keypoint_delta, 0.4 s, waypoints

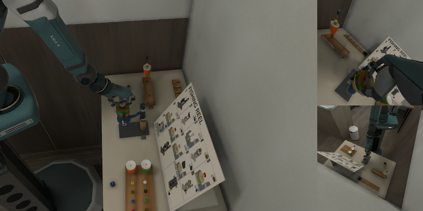R -121 785 641, -1 100 0, 98 1 18, 9, tips 18 30 107, 19 62 108, 7 45 62. Base. Camera 973, 3 77 63, 100 -4 0

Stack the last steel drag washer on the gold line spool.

R500504500508501502491501498t500507497i501492496m500500500 B500500500
